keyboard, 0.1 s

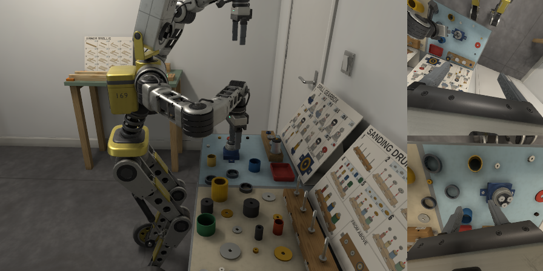R 121 510 1015, 1 100 1, -21 0 98, 58. L 139 161 1230, 0 100 0, -15 0 99, 110. Base. Camera 613, 0 43 90, 100 0 0

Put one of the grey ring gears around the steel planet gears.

R> a2 f1 s16 q4
